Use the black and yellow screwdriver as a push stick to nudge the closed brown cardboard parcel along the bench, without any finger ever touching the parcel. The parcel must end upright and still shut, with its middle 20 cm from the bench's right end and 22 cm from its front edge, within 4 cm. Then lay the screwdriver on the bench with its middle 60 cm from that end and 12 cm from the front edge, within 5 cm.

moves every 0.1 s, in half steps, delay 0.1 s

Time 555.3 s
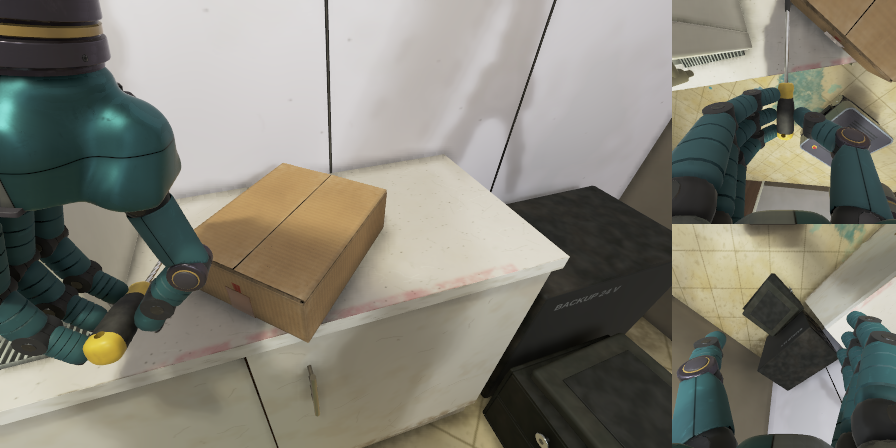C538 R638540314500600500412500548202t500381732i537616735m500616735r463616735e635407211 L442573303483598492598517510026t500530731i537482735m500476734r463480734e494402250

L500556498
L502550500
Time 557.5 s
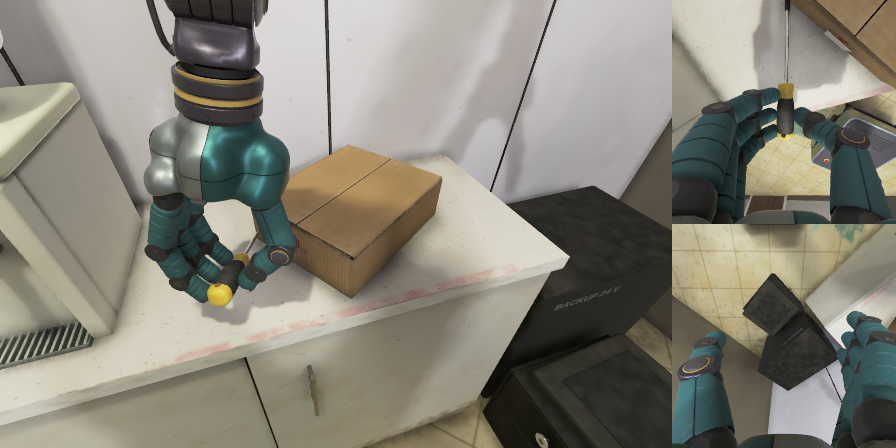C538 R638540314500600500412500548202t500381732i537616735m500616735r463616735e635407211 L458588333482598497598518488026t500530731i537482734m500476734r463480734e502418267

L520490522496512498500
L527490531496518498500
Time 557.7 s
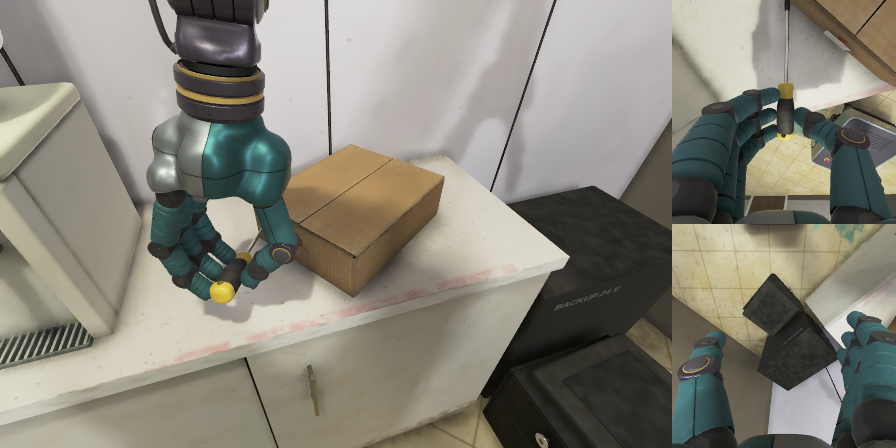C538 R638540314500600500412500548202t500381732i537616735m500616735r463616735e635407211 L459588334483598497598517486026t500530731i537481734m500476734r463480734e502419267

L530488539494524497500
L531484546492526497500
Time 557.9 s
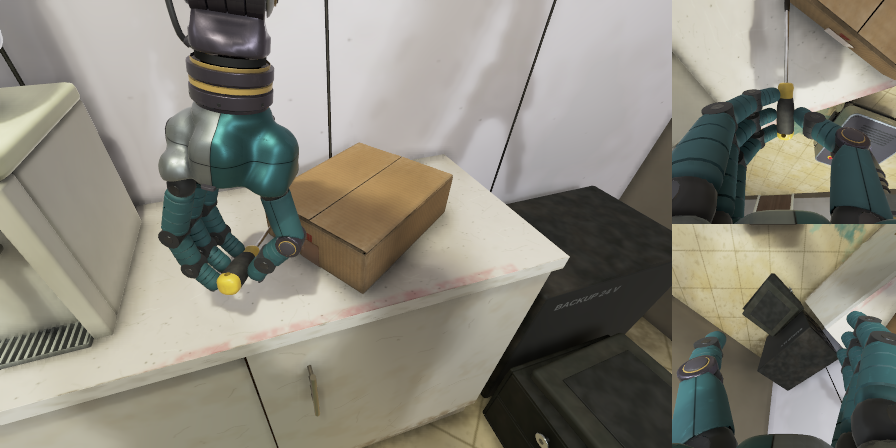C538 R638540314500600500412500548202t500381732i537616735m500616735r463616735e635407211 L462587338483599496597516479026t500530731i537481734m500476734r463480734e502420268

L529484549490526497500
L527486547490528499500
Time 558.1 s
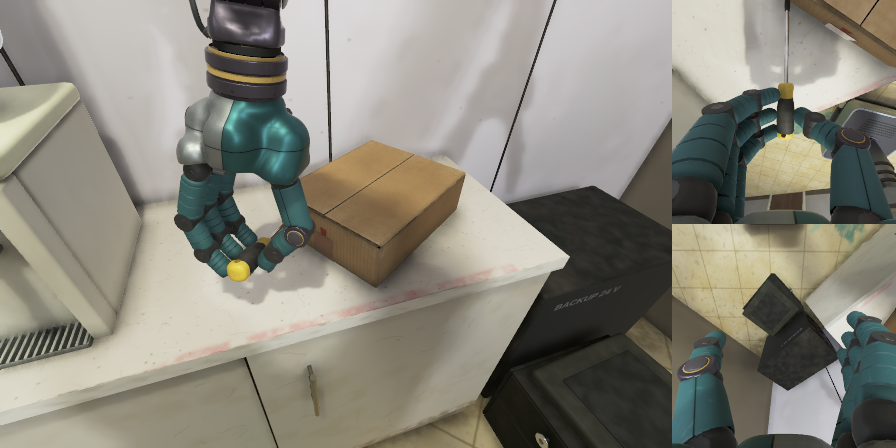C538 R638540314500600500412500548202t500381732i537616735m500616735r463616735e635407211 L465586343484599494594514469026t500530731i537482734m500476734r463480734e503423270

L529486547492528499500
L529486549494524499500
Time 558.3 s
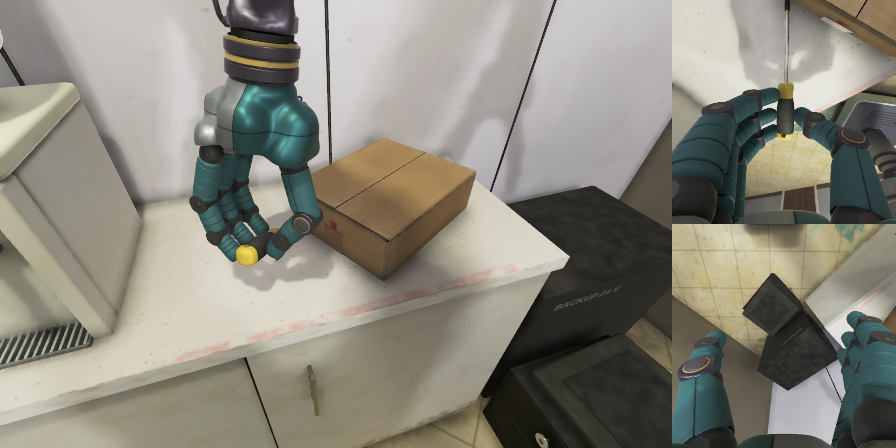C538 R638540314500600500412500548202t500381732i537616735m500616735r463616735e635406211 L468585349484598491590511459026t500530731i537482734m500476734r463480734e504427273

L531486548496522500500
L531488546496522500500
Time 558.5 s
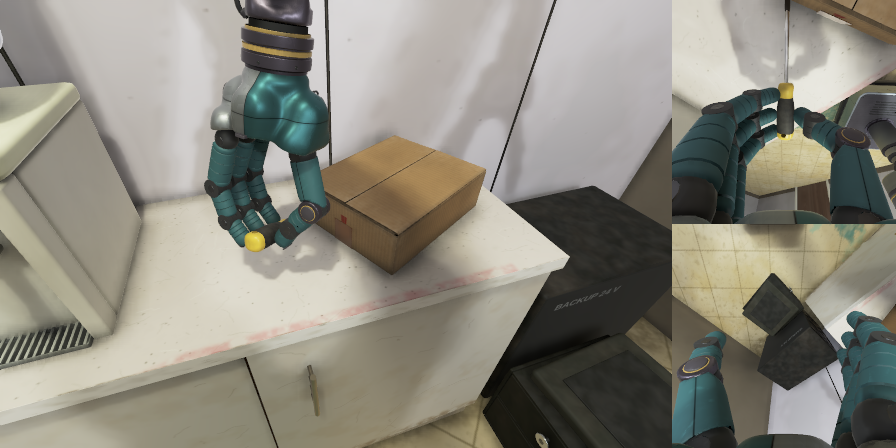C538 R638540314500600500412500548202t500381732i537616735m500616735r463616735e635406211 L472583356483598489585509448026t500530731i537482734m500476734r463480734e506433276

L530490539496518500500
L525492529498512500500
